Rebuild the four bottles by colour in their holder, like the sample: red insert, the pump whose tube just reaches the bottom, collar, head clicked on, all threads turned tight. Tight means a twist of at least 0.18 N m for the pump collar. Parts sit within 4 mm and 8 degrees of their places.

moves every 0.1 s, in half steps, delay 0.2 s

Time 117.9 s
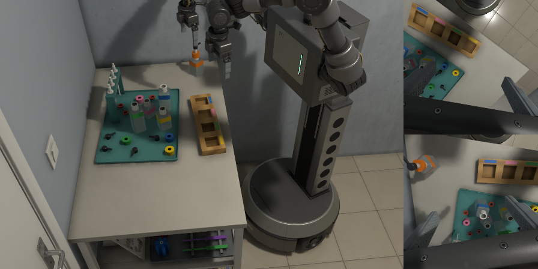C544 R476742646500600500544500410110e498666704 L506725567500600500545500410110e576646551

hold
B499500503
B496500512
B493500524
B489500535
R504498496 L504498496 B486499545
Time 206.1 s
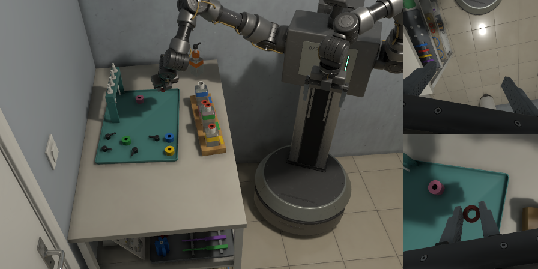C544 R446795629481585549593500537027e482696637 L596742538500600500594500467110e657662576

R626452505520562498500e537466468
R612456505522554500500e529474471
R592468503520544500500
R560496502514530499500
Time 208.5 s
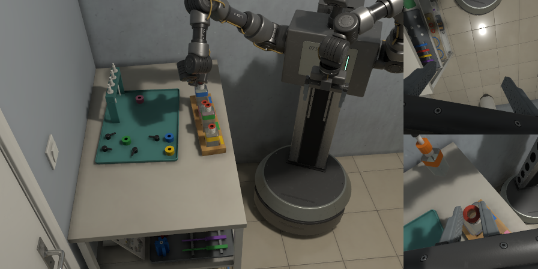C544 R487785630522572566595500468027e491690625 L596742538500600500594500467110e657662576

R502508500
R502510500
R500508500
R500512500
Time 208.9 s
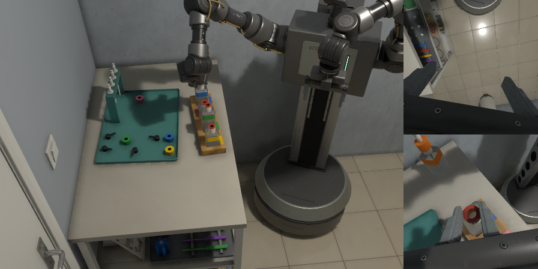C544 R487786630522572566595500468027e490691625 L596742538500600500594500467110e657662576

R500514500
R500510500
R498506500
hold
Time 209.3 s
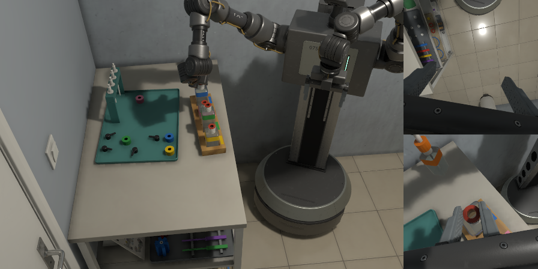C544 R487787630522571567595501468027e490691624 L596742539500600500594500467110e657662576

hold
R500504500498500500513
hold
hold
R500506500
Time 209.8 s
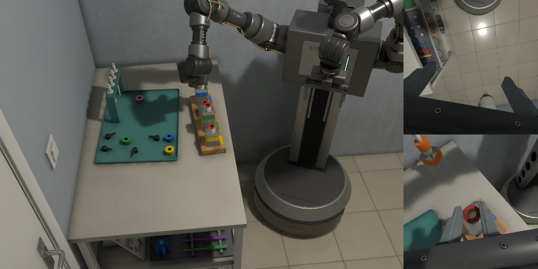C544 R487787630522571567595500468027e490691625 L596742539500600500594500467110e657662576

hold
R498496496489500505500
R499492494477500508500
R500494498467500511500
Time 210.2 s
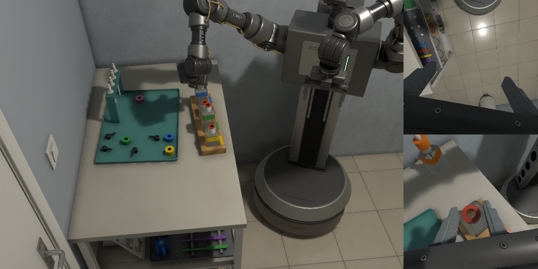C544 R487788630522572566595500469040e489691627 L596742538500600500594500467110e657662576

R500498502460500514500
R498500500456500516500
R498500498454500516500
R498498496456500514500e503516629
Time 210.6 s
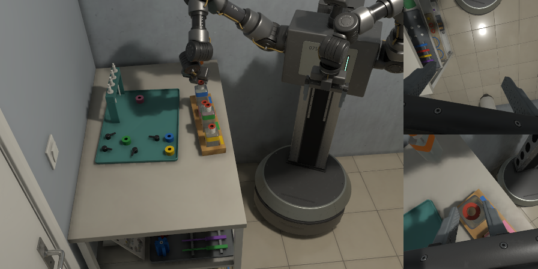C544 R487787629516586548595500468040e487688645 L596742538500600500594500467110e657662576

R500496496456500514500e518508618
R500496496460500514500
R500496496467500513500
R500498498479500506500
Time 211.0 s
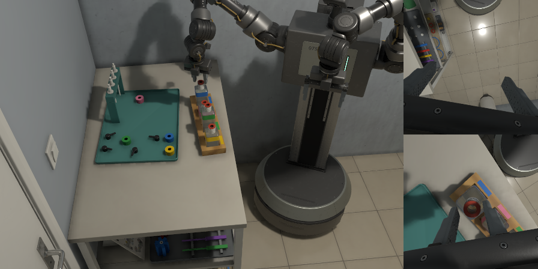C544 R486786628504599513595500468040e488691679 L596742539500600500594500467110e657662576

hold
hold
hold
hold
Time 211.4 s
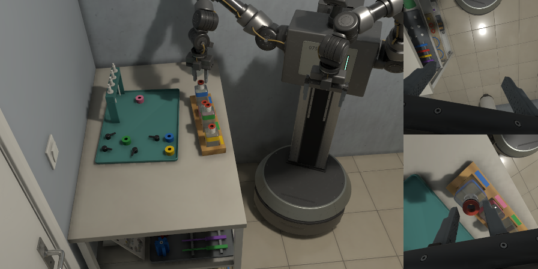C544 R486786628500600500595499468040e489694686 L596742539500600500594500467110e657662576

hold
R500498502
R500498502
R502498502
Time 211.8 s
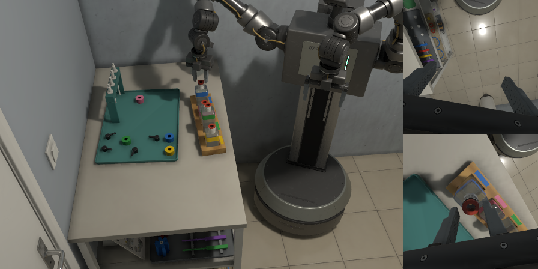C544 R487786628500600500595500468040e489694686 L596742539500600500594500467110e657662576

hold
hold
hold
R500500500500500502478
